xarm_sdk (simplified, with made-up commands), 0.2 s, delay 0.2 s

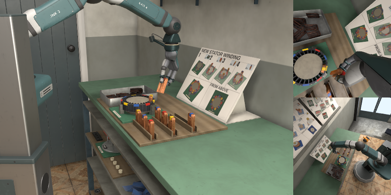R 345 -509 162, -45 39 -80, 60 -53 -60, 7, tips 15 35 124, 23 58 125, 7 57 125. Base. Camera -871 -470 462, 96 3 -29, 3 -100 -1
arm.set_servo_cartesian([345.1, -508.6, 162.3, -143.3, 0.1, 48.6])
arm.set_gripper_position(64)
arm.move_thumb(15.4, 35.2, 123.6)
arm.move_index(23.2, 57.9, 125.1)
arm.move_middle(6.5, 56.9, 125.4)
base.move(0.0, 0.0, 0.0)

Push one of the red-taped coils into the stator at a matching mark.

arm.set_servo_cartesian([417.5, -444.3, 162.8, -143.1, 0.2, 63.9])
arm.set_gripper_position(0)
arm.move_thumb(15.5, 41.7, 121.5)
arm.move_index(22.6, 54.3, 123.9)
arm.move_middle(6.2, 52.4, 123.6)
